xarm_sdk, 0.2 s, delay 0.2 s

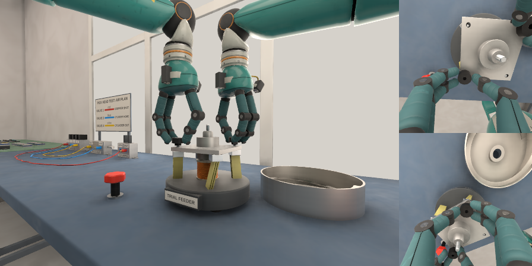R 587 -27 130, 1 0 -100, -82 -58 0, 17, tips 0 -17 145, 12 16 146, -12 16 146. L 548 90 130, 0 0 -100, -46 -89 0, 23, tips 0 20 145, 12 -20 146, -12 -20 146. Base. Camera 187 9 144, 99 10 -2, 10 -99 0
right.set_servo_cartesian([587.0, -26.5, 129.8, -179.8, -0.4, -54.7])
right.set_gripper_position(112)
right.move_thumb(0.0, -17.3, 144.8)
right.move_index(11.5, 16.5, 146.1)
right.move_middle(-11.5, 16.3, 145.6)
left.set_servo_cartesian([547.7, 89.6, 130.3, 179.9, -0.2, -27.1])
left.set_gripper_position(153)
left.move_thumb(0.0, 20.0, 145.5)
left.move_index(11.5, -19.7, 146.1)
left.move_middle(-11.5, -19.8, 146.1)
base.move(0.0, 0.0, 0.0)

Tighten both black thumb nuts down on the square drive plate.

right.set_servo_cartesian([587.1, -27.5, 129.5, -179.8, -0.4, -79.0])
right.set_gripper_position(6)
right.move_thumb(0.0, -9.3, 141.8)
right.move_index(11.5, 10.5, 144.1)
right.move_middle(-11.5, 11.3, 144.6)
left.set_servo_cartesian([548.9, 89.3, 132.2, 179.9, -0.2, -2.9])
left.set_gripper_position(172)
left.move_thumb(0.0, 22.0, 145.5)
left.move_index(11.5, -20.7, 146.1)
left.move_middle(-11.5, -20.8, 146.0)
base.move(0.1, 0.0, 0.0)
